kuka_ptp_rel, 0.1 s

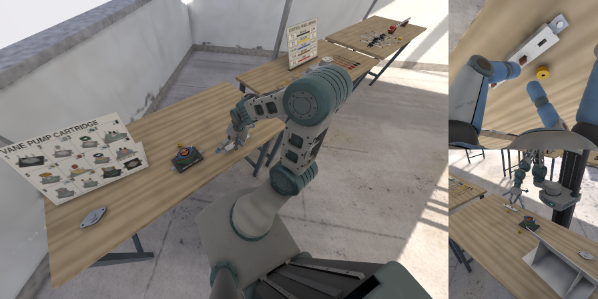R joints 74 -88 6 136 10 24 -4, 439 -131 75, 27 -10 -96, 94 24 24, 18, tips 0 -18 157, 124 0 138, 0 20 157, -124 0 138. Torso joints 578. Base. Camera 5 133 718, 51 -23 -83, -41 -91 0

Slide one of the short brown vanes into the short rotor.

GRIP(5.8)
SET_thumb({thumb_x 0.0, thumb_y -8.1, thumb_z 3.7})
SET_index({index_x 3.0, index_y 0.0, index_z -3.9})
SET_middle({middle_x 0.0, middle_y 6.3, middle_z 5.6})
SET_ring({ring_x -2.9, ring_y 0.0, ring_z -2.9})
